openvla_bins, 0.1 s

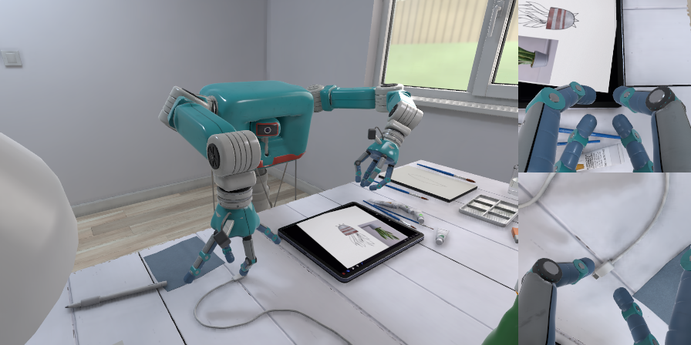R -42 168 569, 0 94 35, -59 -28 75, 29, tips 0 -21 123, 95 0 110, 0 21 123, -96 0 108. L 293 28 840, -52 86 -4, -85 -51 12, 27, tips 0 20 123, 20 0 123, 0 -20 123, -20 0 123. Camera 403, 0 -93 -36

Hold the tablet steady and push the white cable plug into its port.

127 130 130 128 128 128 59 128 128 128 128 128 128 128 128 128 128 128 128 128 128 128 128 128 128 54 128 128 128 128 128 128 128 128 128 128 128 128
